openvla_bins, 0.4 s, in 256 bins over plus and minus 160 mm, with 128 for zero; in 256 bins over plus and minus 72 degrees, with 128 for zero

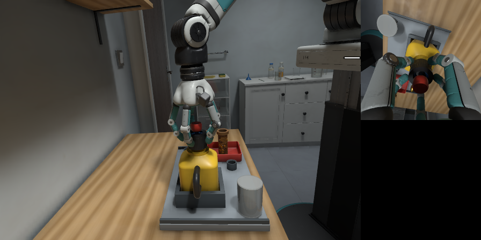R 44 41 565, 9 95 31, -71 -15 69, 60, tips 0 -38 146, 36 -11 147, 22 30 147, -22 31 146, -36 -12 147. Camera 415, -9 -95 -30

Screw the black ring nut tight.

128 128 128 121 52 104 97 128 128 128 128 128 128 128 129 128 128 128 128 128 128 128
